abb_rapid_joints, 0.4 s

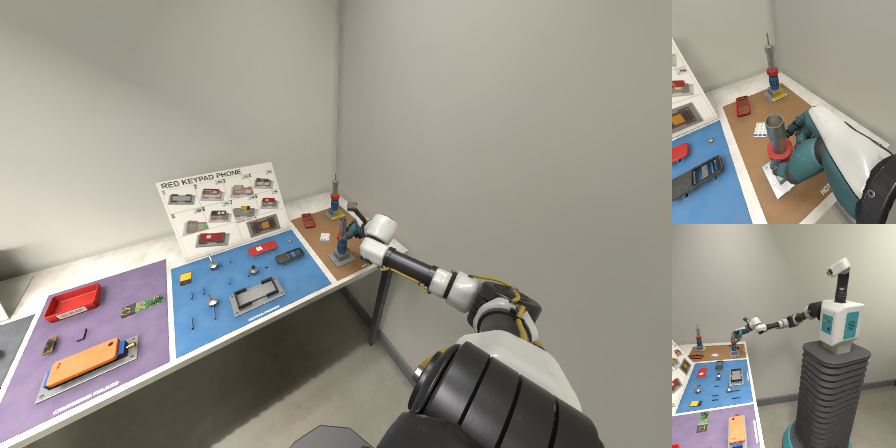R joints -5 61 100 26 -45 100, 510 -537 113, 57 30 -77, 47 -88 0, 21, tips 15 22 124, 15 72 126, 7 44 64, -10 41 57, -21 41 52. Torso joints 344. Base. Head -43 35. Camera 73 -67 638, 57 -56 -59, -69 -73 2
MoveAbsJ [-5.3,61.3,99.6,25.9,-44.6,99.6], vmax, fine, tool0;
g_MoveTo 21.4;
Set_thumb [14.9,21.6,123.9];
Set_index [14.8,72.1,125.5];
Set_middle [6.6,43.8,63.6];
Set_ring [-9.6,41.0,57.2];
Set_little [-21.5,41.2,51.8];
Set_torso [343.9];
Set_base [0.0,0.0,0.0];
Set_head [-43.4,34.7];

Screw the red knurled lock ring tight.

MoveAbsJ [13.4,34.1,96.8,-10.5,-80.0,113.6], vmax, fine, tool0;
g_MoveTo 7.4;
Set_thumb [17.4,43.4,119.0];
Set_index [18.3,48.9,119.1];
Set_middle [6.6,45.4,62.3];
Set_ring [-10.4,41.7,56.8];
Set_little [-21.5,42.3,50.7];
